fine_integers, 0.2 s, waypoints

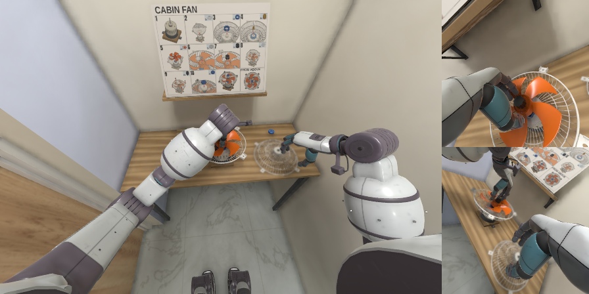R 470 -342 227, 14 0 -99, 86 50 12, 60, tips 21 18 153, 34 98 154, 9 99 155. L 632 -45 181, -1 1 -100, -98 -21 1, 53, tips 21 -23 153, 34 -100 155, 9 -92 154. Base. Head -5 51. Camera 141 -7 732, 62 -6 -78, -9 -100 0
46957,-34193,22672,15155,26127,1012,6038,2125,1753,15349,3413,9781,15442,859,9882,15475,63209,-4459,18125,24404,-19780,-168,5274,2109,-2305,15333,3385,-9998,15463,891,-9239,15430,0,0,0,-900,8942

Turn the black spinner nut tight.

46964,-34200,22637,15158,26132,1006,6045,2132,1692,15352,3411,9800,15444,855,9887,15470,63936,-5325,18025,23156,-21238,-168,4918,2109,-2605,15333,3385,-9698,15463,891,-9039,15430,18,2,-2,-890,8943
